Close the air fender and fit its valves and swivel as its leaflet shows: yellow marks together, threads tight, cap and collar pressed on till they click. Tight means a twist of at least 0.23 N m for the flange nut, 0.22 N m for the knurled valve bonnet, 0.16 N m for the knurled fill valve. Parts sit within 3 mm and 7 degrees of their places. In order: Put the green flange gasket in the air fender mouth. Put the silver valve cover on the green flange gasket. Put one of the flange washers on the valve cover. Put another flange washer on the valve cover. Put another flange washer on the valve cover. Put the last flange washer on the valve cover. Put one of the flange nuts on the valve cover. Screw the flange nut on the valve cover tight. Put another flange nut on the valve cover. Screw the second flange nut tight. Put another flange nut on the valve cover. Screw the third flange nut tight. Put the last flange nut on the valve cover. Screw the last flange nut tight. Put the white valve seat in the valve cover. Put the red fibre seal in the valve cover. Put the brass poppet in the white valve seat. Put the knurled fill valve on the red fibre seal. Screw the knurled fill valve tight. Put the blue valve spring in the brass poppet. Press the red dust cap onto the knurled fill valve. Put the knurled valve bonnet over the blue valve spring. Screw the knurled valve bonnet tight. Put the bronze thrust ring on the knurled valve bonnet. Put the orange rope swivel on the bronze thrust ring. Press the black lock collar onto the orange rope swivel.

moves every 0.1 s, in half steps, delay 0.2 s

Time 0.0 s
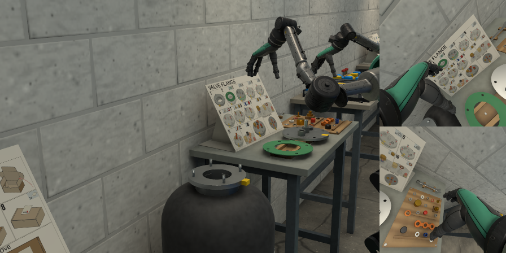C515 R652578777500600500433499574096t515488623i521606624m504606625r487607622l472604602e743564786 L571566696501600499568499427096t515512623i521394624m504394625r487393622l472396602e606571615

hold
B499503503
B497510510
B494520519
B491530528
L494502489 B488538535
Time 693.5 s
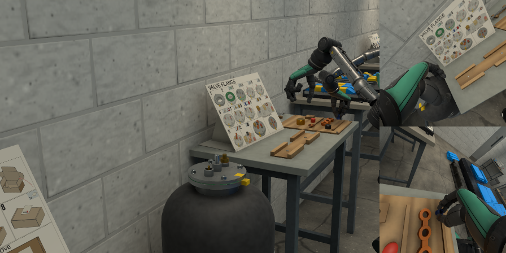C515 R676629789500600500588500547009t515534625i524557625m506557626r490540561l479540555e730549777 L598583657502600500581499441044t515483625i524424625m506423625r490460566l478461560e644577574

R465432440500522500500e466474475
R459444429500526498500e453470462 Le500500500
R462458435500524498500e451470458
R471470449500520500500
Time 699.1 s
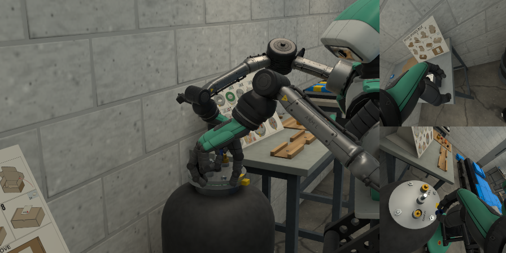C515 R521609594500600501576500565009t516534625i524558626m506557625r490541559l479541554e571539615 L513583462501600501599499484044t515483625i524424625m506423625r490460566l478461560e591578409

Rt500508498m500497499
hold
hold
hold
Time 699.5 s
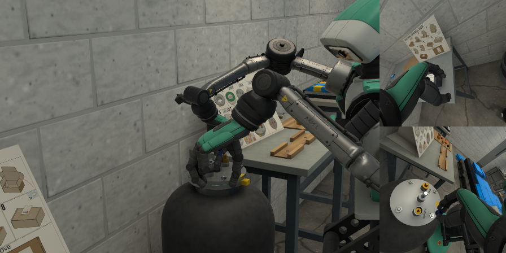C515 R520609593500600501576500565009t516534625i524558626m506557625r490541559l479541554e570539614 L513583461501600501599499485044t515483625i524424625m506423625r490460566l478461560e591578408

R483500513
R467504530
R458518538
R458530535
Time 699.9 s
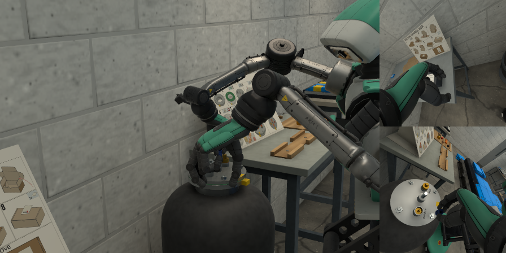C515 R519609593500600501576500565009t515534625i524558626m506557626r490541559l479541554e570540614 L513583460501600501599499485044t515483625i524424625m506423625r490460566l478461560e591578408

R471530521
R488524508
R498516502
R502510500
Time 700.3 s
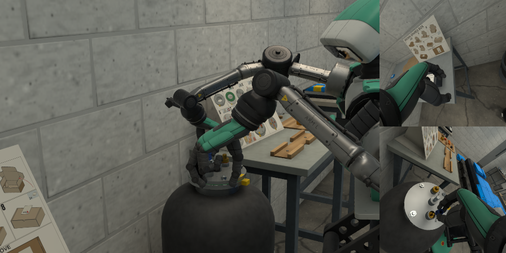C515 R511614600500600500576500565009t515534625i524558626m506557626r490541559l479541554e567545612 L513583461501600501599499485044t515483625i524424625m506423625r490460566l478461560e591578408

R500504500
R500502500
hold
hold
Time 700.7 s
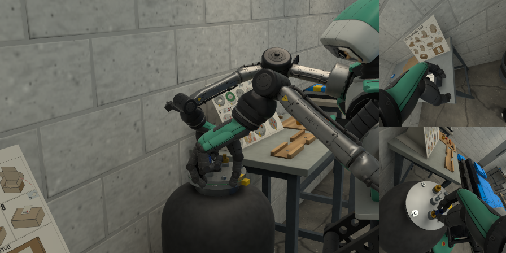C515 R511616601500600501576500565009t515534625i524558626m506557626r490541559l479541554e567547611 L513583461501600501599499485044t515483625i524424625m506423625r490460566l478461560e591578408

R500500500
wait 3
R502506500
R504512501498502502500
R504516501
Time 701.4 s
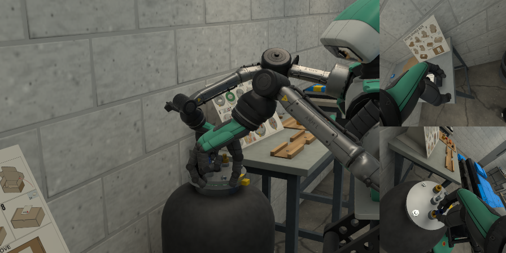C515 R511617601500600501576500565009t515534625i524558626m506557626r490541559l479541554e567547611 L513583461501600501599499485044t515483625i524424625m506423625r490460566l478461560e591578408

R502514500
hold
hold
hold
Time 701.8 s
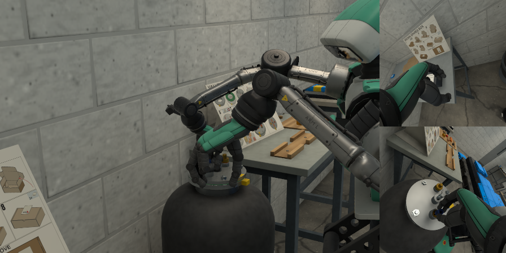C515 R512620601499600500576501565009t515534625i524558626m506557626r490541559l479541554e567548612 L513583461501600501599499485044t515483625i524424625m506423625r490460566l478461560e591578408

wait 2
R500514500
R500524500
R500520500
R500506500
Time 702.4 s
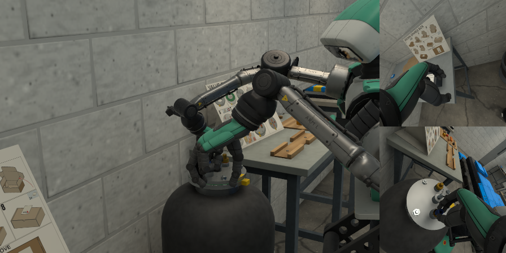C515 R512622601499600500576501565009t515534625i524558626m506557626r490541559l479541554e567548612 L513583461501600501599499485044t515483625i524424625m506423625r490460566l478461560e591578408

hold
R502500500
Rt501506498i499496499
Rt500502500i500499500m500499500
